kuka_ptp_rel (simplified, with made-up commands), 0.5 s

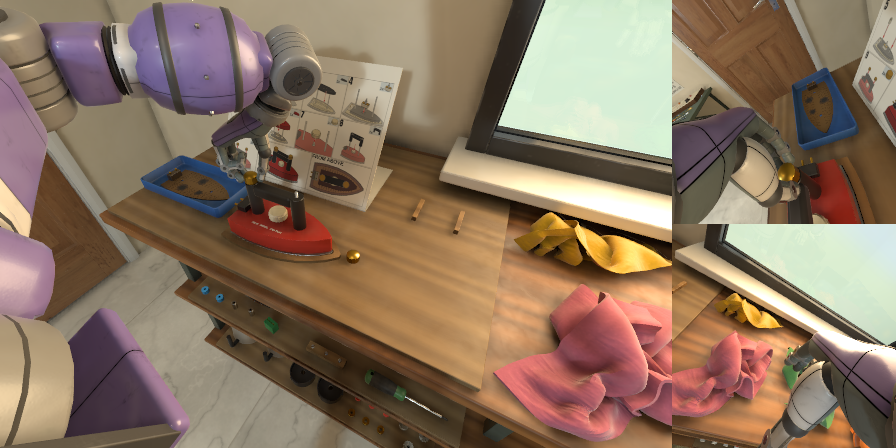R joints 98 60 -44 134 63 -100 60, 462 -202 218, 0 0 -100, 100 0 0, 96, tips 15 -12 123, 21 106 124, 4 106 125, -13 107 122. L joints 147 73 -118 101 74 -114 143, 425 480 147, 0 0 -100, 51 -86 0, 20, tips 16 -27 125, 24 -62 125, 7 -62 125, -10 -40 66. Torso joints 332. Base. Head 41 43. Camera 175 54 458, 55 48 -68, 65 -76 0

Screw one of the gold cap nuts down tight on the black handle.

R: PTP_REL {A1 -0.02, A2 -0.01, A3 -0.02, A4 -0.06, A5 -0.02, A6 0.03, A7 -0.05}
L: PTP_REL {A1 1.10, A2 20.77, A3 5.27, A4 18.09, A5 -19.12, A6 24.16, A7 -56.06}
L: GRIP(2.5)
L: SET_thumb({thumb_x 0.6, thumb_y -10.2, thumb_z -3.2})
L: SET_index({index_x -1.0, index_y 5.4, index_z -1.4})
L: SET_middle({middle_x -0.3, middle_y 5.2, middle_z -1.2})
L: SET_ring({ring_x 0.0, ring_y 0.0, ring_z -4.8})
